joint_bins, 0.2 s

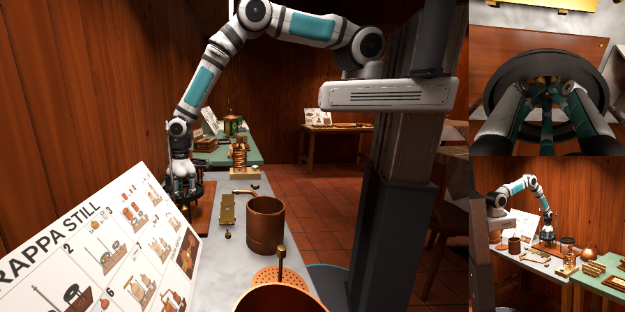R joints -24 69 80 4 30 -40, 602 253 82, 1 4 -100, 49 87 4, 16, tips 0 -16 147, 15 -5 147, 9 13 147, -9 13 147, -15 -5 147. Torso joints 842. Base. Camera 189 844 425, 33 -91 -26, -94 -34 -2

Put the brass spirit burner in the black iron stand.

127 108 147 129 126 128 55 128 121 128 133 126 128 131 132 128 125 132 128 123 126 128 128 128 128 128
